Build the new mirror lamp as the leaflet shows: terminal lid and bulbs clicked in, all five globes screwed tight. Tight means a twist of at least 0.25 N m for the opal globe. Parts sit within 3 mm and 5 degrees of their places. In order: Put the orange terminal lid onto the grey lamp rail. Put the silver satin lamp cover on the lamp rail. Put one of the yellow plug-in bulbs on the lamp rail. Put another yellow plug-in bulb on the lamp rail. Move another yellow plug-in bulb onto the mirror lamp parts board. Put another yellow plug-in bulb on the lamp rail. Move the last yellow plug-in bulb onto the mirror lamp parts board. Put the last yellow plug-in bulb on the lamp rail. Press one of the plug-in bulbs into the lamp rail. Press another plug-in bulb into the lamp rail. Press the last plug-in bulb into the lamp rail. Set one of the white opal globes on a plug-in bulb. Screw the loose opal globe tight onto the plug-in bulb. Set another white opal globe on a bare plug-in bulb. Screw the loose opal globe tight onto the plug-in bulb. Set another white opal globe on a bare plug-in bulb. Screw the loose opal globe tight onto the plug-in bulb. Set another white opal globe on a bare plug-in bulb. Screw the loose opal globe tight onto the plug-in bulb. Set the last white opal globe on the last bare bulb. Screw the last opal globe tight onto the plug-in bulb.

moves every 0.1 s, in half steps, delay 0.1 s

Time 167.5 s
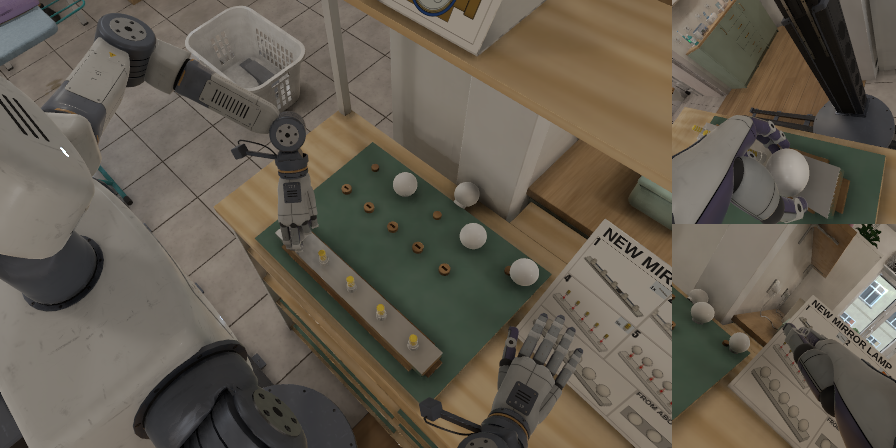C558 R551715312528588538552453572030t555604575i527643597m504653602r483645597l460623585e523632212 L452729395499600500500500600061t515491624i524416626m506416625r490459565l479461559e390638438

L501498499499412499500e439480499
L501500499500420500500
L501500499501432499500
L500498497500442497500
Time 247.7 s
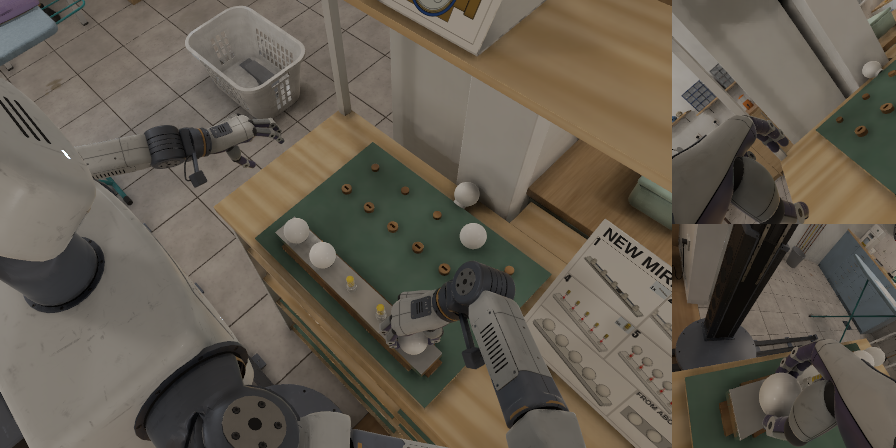C558 R508728332501600499400501506046t516516624i525577626m506578625r490541557l478541552e540654257 L435714439541588523422547458071t515496624i523410625m506410625r490460566l479461560e322663389

R502500504500598500500r500502499e487480428
R502500504500592500500
R500500503501586499500e472510442
R500500503501584499500e455540440
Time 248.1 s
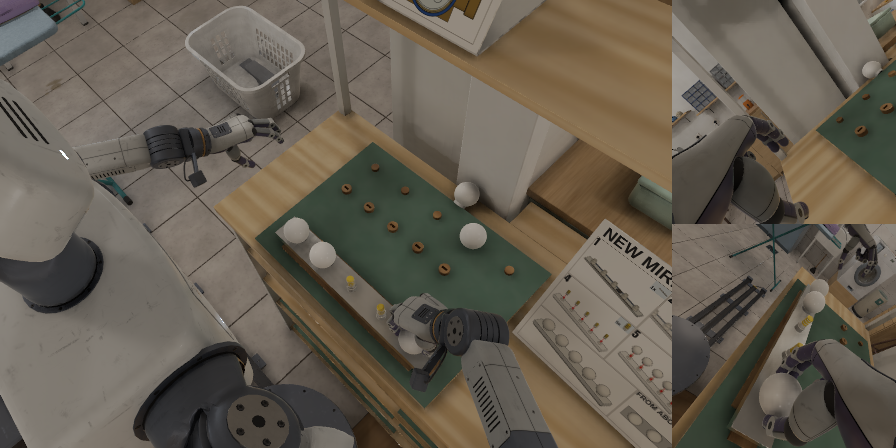C558 R509728332500600499437501577046t516516624i524577626m506577625r490543556l478542551e537651241 L435714439541588523422547458071t515496624i523410625m506410625r490460566l479461560e322663389

R501500501501586501500e442558445
R501500501500586500500e440562459
R501500501499590499500
R504500501500598497500
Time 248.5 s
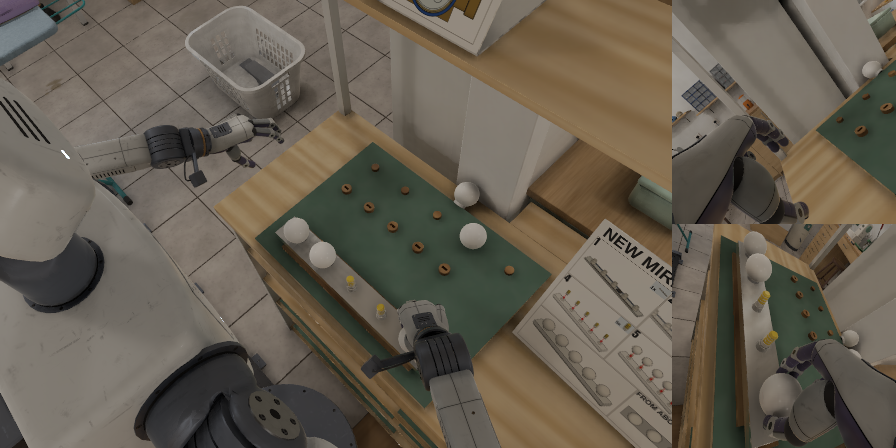C558 R508728333499600500493500600046t515516624i524577626m506577625r490543556l478542551e526661230 L435714439541588523422547458071t515496624i523410625m506410625r490460566l479461560e322663389

R504500501500604497500
R504500501500608497500
R506500500499610499500
R504500498499608499500
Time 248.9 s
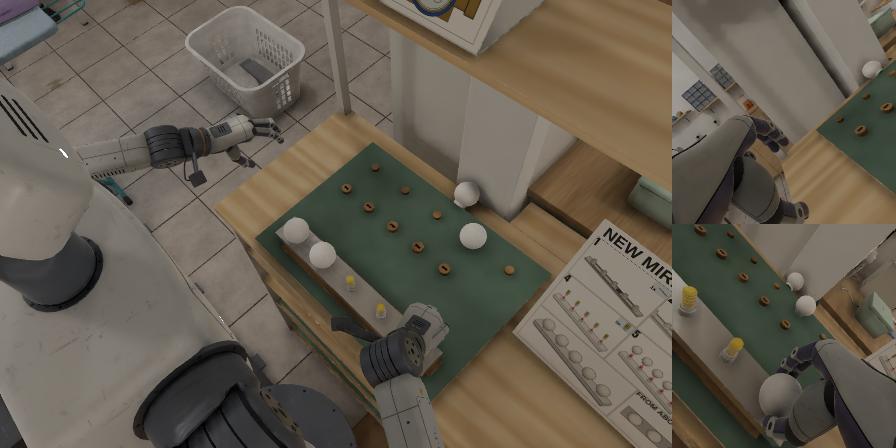C558 R509729333500600501561500579046t515515624i524576626m506577625r490543556l478542551e511678231 L435714439541588523422547458071t515496624i523410625m506410625r490460566l479461560e322663389

R504500498499598499500e419584578
R501500499496582499500t500516497i499495499m500493498
R501500499496556499500t500507499i500498499m500497499
R501500499497526500500t500499500i500501500m500501500
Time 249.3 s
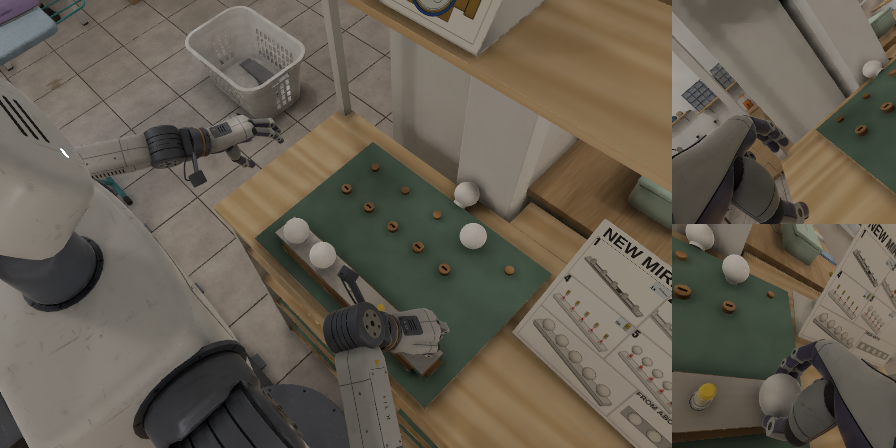C558 R509729333500600501598500522047t516515624i524576625m506577625r490543556l478542551e494696244 L434715439541588522422547458071t515496624i523410625m506410625r490460566l479461560e322663389

R501500499497486500500t500498500i500503500m500503500
R500500500497448500500t500496500i500505500m500505500
R500500500500416500500t500495500i500507500m500506500r500499502l500499501e574436430
R500500500501396501500t499495500r500498506l501498505
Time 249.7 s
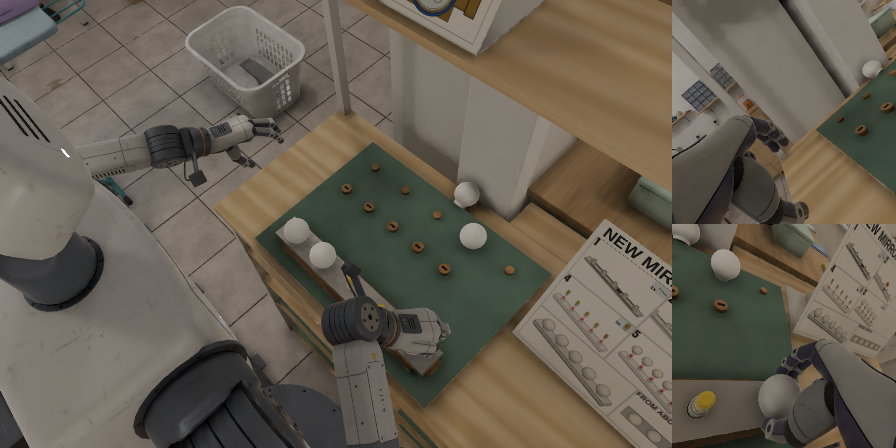C558 R509728333500600500596500527053t516512624i524579625m506580625r490543556l478542551e495695244 L435715439541588522422547458071t515496624i523410625m506410625r490460566l479461560e322663389

R499502499499386501500t499497500r500499504l500499504
R497502500499386501500t499500500r500497504l501498504
R497500500500388503500t500502500r500498504l501498503
R496500499502396504500
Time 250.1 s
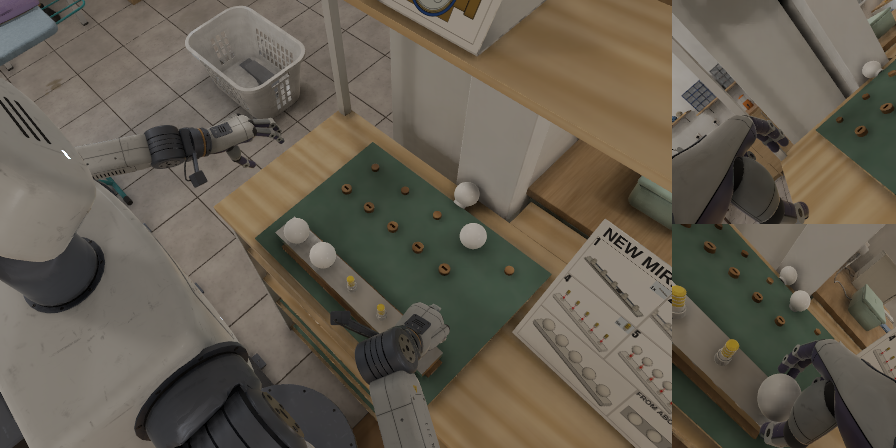C558 R509729333501600499550500587062t515507624i524584625m506584625r490541561l478540555e513676230 L435714439541588523422547458071t515496624i523410625m506410625r490460566l479461560e322663389

R499500499500404503500l500500502
R500500500500412503500r500500502e559434524
R500500500502416504500l500500501e557440538
R500500500500416503500r500501501l500500501e553448548
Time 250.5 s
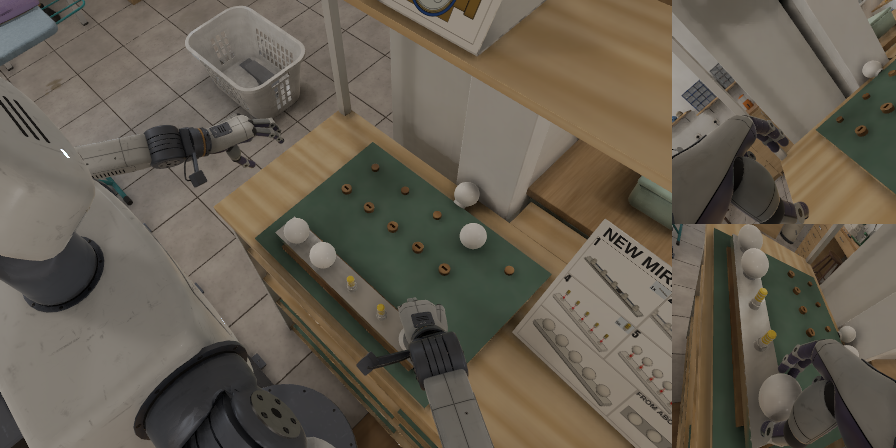C558 R509729333501600499489501599060t515509624i524584625m506584625r490539564l479538558e527660231 L435714439541588523422547458071t515496624i523410625m506410625r490460566l479461560e322663389

R500500500501414501500r500501501
R499498501500412503500l500501501
R497498500500402503500
R497498500499392501500
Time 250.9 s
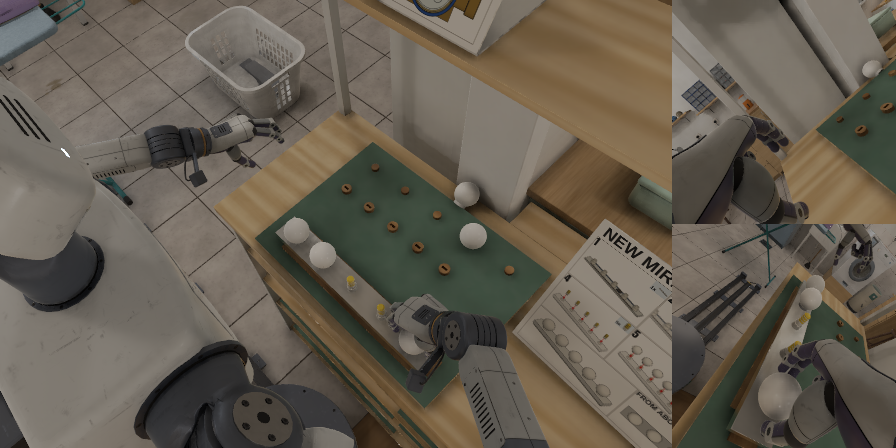C558 R509729333501600500428501570060t515509624i524584625m506584625r490540566l479539559e536654242 L435715439541588523422547458071t515496624i523410625m506410625r490460566l479461560e322663389

R497500500499386501500e519512598
R497500500499384501500
R499500499499384501500
R500500497497386500500
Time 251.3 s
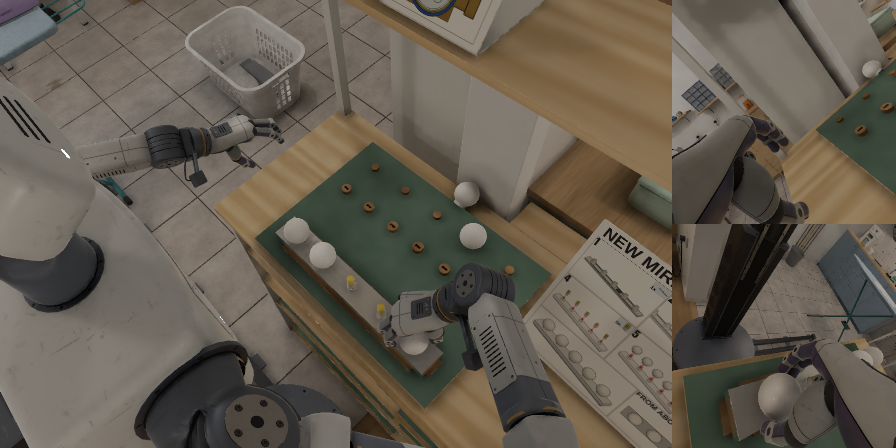C558 R508729333500600501400501496060t515509624i524584625m506584625r490540566l479539560e539657260 L435715439541588523422547458071t515496624i523410625m506410625r490460566l479461560e322663389

R501498499497384500500e501494598
R501498499499386499500t500505500i500495500m500495500
R500500500499400499500t500512500i500488500m500488500
R500500500497416500500t500512500i500488500m500488500
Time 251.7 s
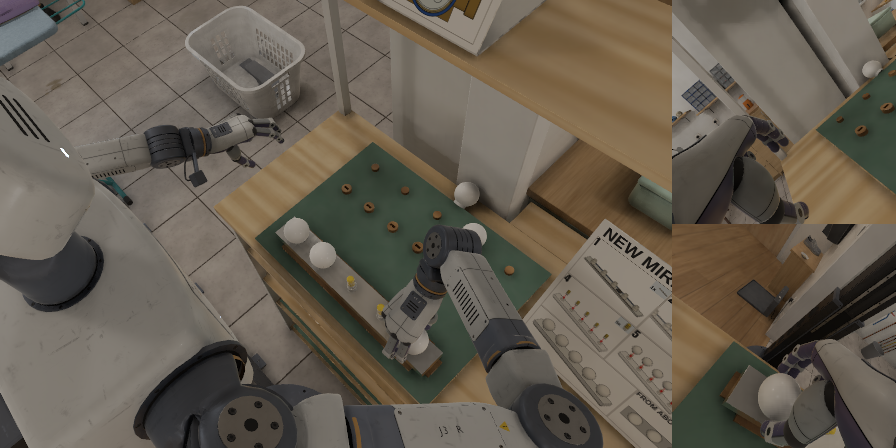C558 R509728332500600501435501424058t515510624i524584625m506583625r490540566l479539560e539656279 L435714439541588523422547458071t515496624i523410625m506410625r490460566l479461560e322663389

R501498499497450500500t500501500i500501500m500501500
R501500499499480499500t500506499i499501499m500501499r500500498l500500499
Rt500512498i499497499m500498498r500500497l501500497
R500500500t501515497i499494499m500495498
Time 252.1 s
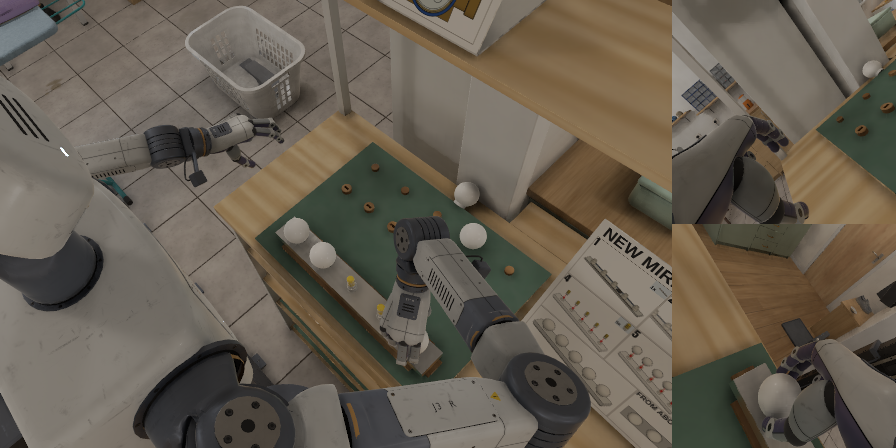C558 R509728332500600500469500405050t515514625i524579625m506578625r490540566l479539559e539656286 L435715439541588523422547458071t515496624i523410625m506410625r490460566l479461560e322663389

R499500499500504500500t501517497i500491499m500492498r500500497
R499498499500526500500r500500497l500500498
R499498499500552500500t501516498m500492499l500500498e506500473
R499498499500580500500r500500497l500500498
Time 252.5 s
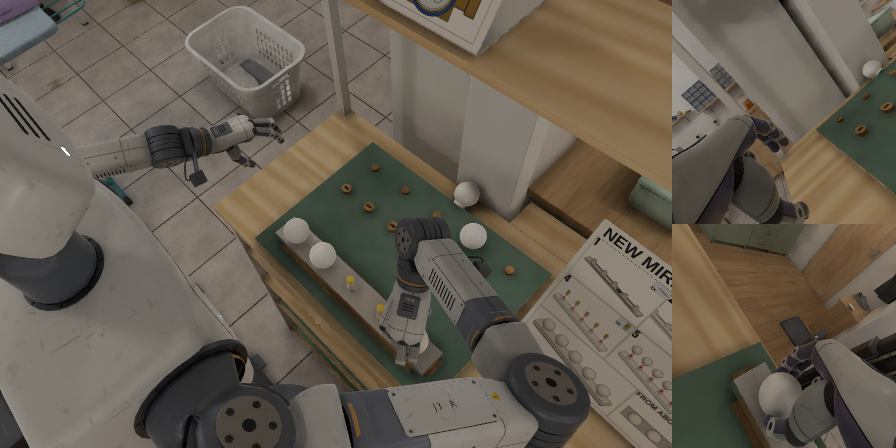C558 R509729332500600500463500407046t515516624i524577625m506577625r490540562l479539556e539656285 L435715440541588522422547458071t515496624i523410625m506410625r490460566l479461560e322663389

R500498500500598500500r500500497l501501498
R500500500500606500500
R499500501501606499500r500501498l500501498e501500415
R499500501501606499500
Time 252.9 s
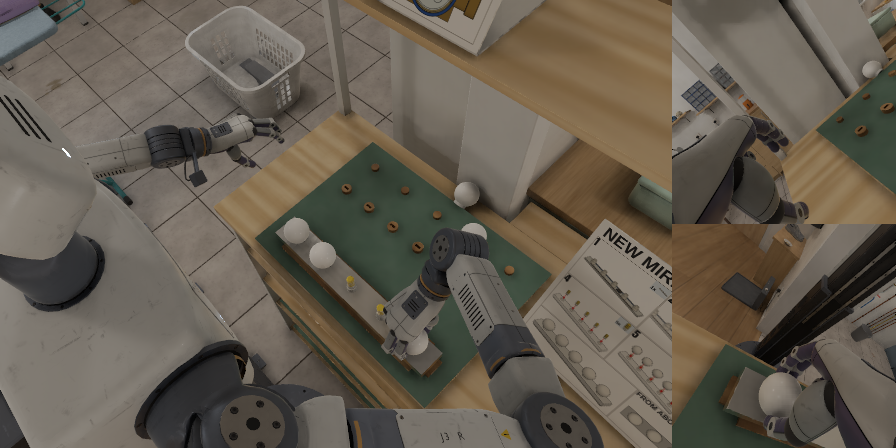C558 R509729332500600499414500450046t514516624i524577625m506577625r491540559l479540554e539657273 L435714439541588522422547458071t515496624i523410625m506410625r490460566l479461560e322663389

R499500501501606501500
R500500503503606500500t503516497i498492499r499501498l500501498
R500500503501606499500e488482409
R500500503501602499500
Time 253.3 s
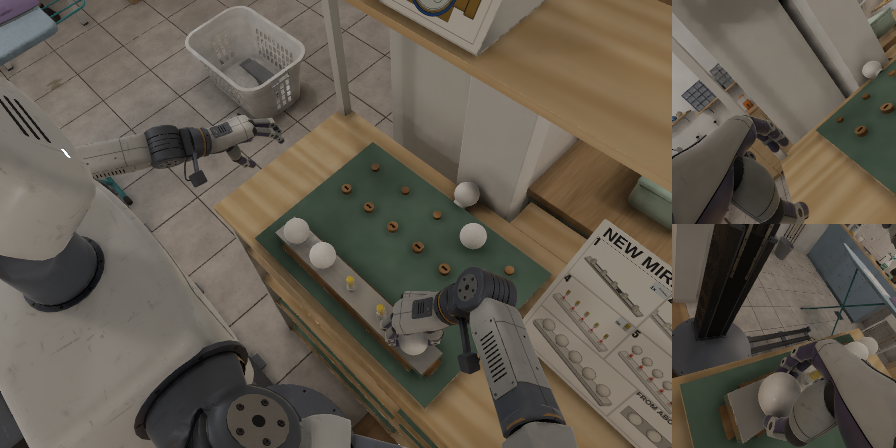C558 R509729333500600499403500525046t515516624i524577625m506577625r490541557l479541552e538657253 L435714439541588523422547458071t515496624i523410625m506410625r490460566l479461560e322663389

R501500501501598501500r500502499
R500500503501594501500e474498436
R499500501501588499500e460524440
R499500501501588499500t500517498e443550443
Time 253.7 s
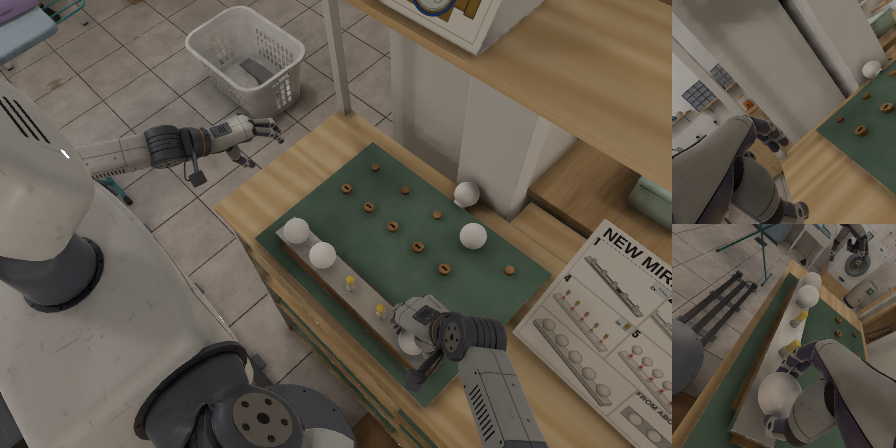C558 R509729333500600499443500583046t517515624i524577625m506576625r490543556l478542551e534654238 L435714439541588523422547458071t515496624i523410625m506410625r490460566l479461560e322663389

R499500501500586500500e435564452
R500500503500590500500
R500500503499598499500
R503500503500604497500
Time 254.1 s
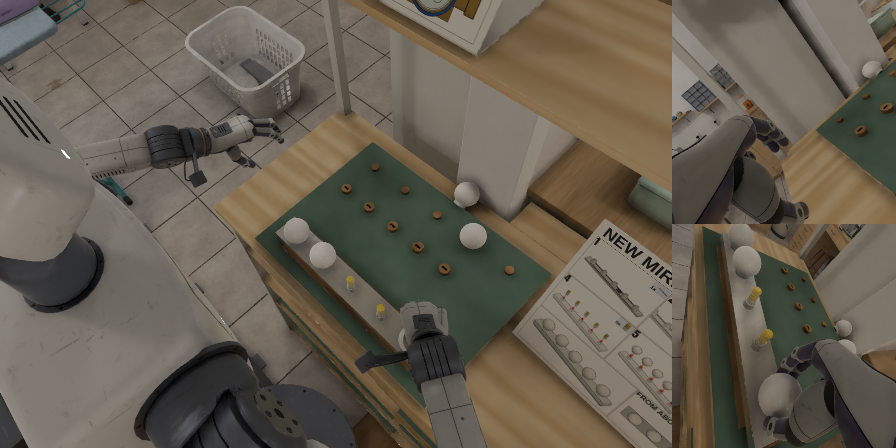C558 R509729333499600500504500600046t515515624i524576625m506576625r490543555l478542551e522665228 L435714439541588523422547458071t515496624i523410625m506410625r490460566l479461560e322663389

R503500503500608497500
R501500501499610499500
R503500500499610499500
R503500500499602499500
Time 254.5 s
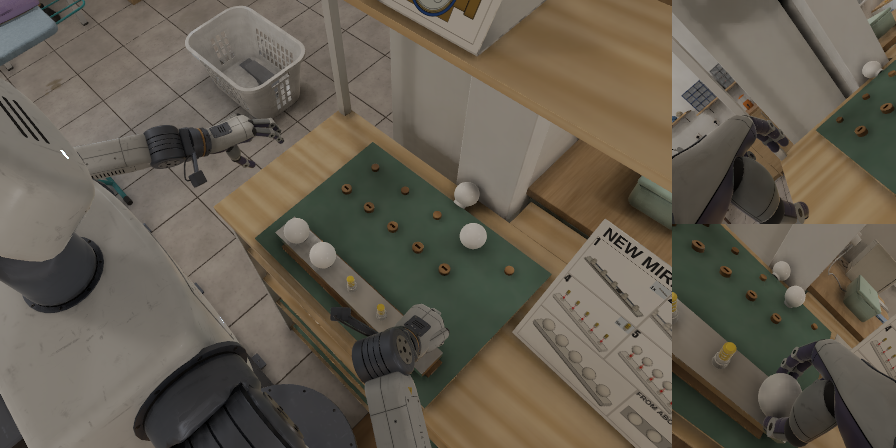C558 R509729333499600500571500570046t514515624i524576625m506576625r490543555l478542551e504685232 L435714439541588523422547458071t515496624i523410625m506410625r490460566l479461560e322663389

R500500500499586499500
R500500500499564499500t502510499i500497500m500497499
R500500500497536500500t500501500i500499500m500499500
R501500501497498500500t501498500i500502500m500502500
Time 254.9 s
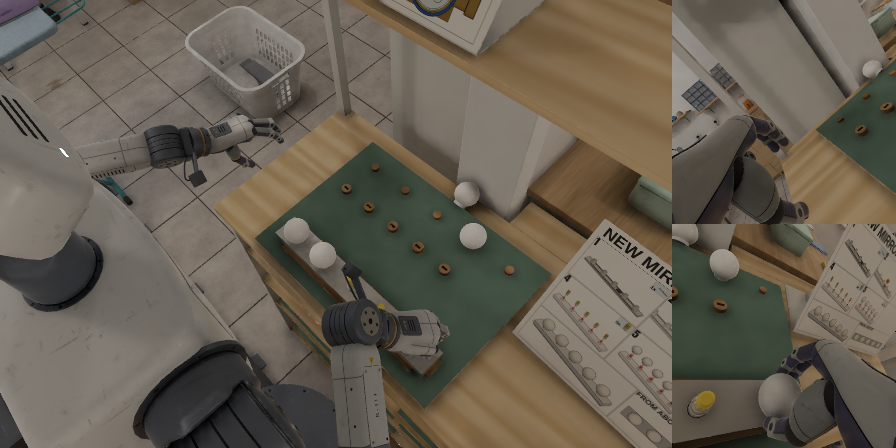C558 R509729332500600502599500515047t514515624i524576625m506576625r490543555l478542551e486699246 L435715439541588523422547458071t515496624i523410625m506410625r490460566l479461560e322663389

R501500501497458500500t500496500i500504500m500504500
R500500500497424500500t501495500i500507500m500508500r500499502l500499501e572450436
R500502500499402499500r500498504l500499503
R499502499500390500500r500497505l500498506
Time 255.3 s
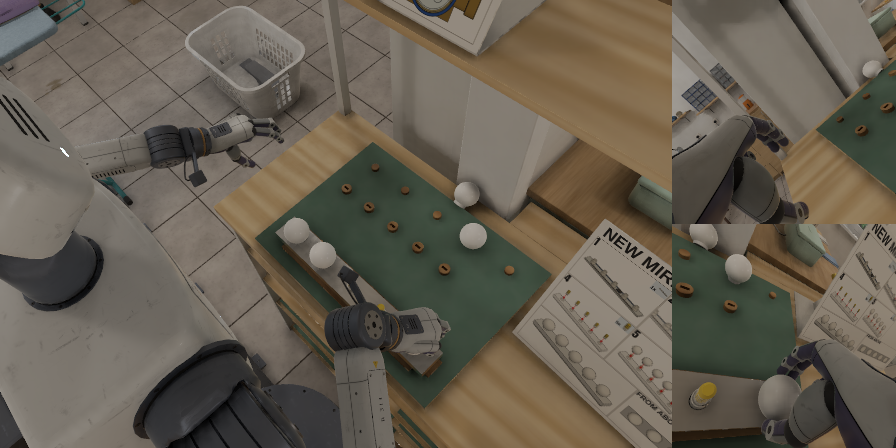C558 R509729333500600500593500538055t515510625i524580625m506580625r490543556l478541551e492695241 L435715439541588522422547458071t515496624i523410625m506410625r490460566l479461560e322663389

R497500500500386503500t500501500r500499506
R497500500500388503500t500501500i500501500r500499504l500499502
R497500500500392503500l501500502
R499500499500400503500r500500502
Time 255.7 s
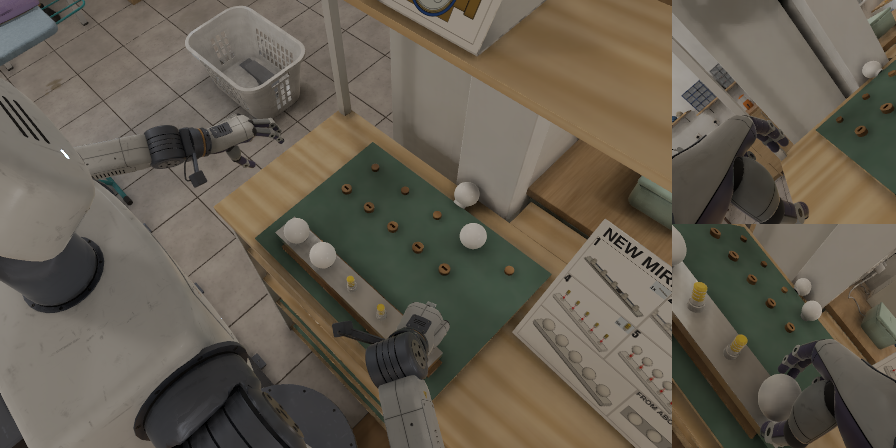C558 R509729333501600500536500593060t515509625i524584625m506584625r490541562l478539556e513675228 L435714439541588523422547458071t515496624i523410625m506410625r490460566l479461560e322663389

R501500499500408503500r500500502
R503500500500412503500r500500502l500500502e558446534
R501500501501414501500r500500502
R500500500501410501500
